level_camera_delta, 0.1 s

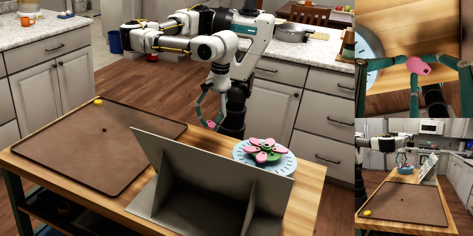R 155 602 1005, 0 100 1, -35 -1 94, 33, tips 0 -22 199, 20 12 199, -21 13 199. Base. Camera 728, 3 50 87, 100 -5 0

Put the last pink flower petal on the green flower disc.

R566485446499491500485t500507498i484494495m515493496
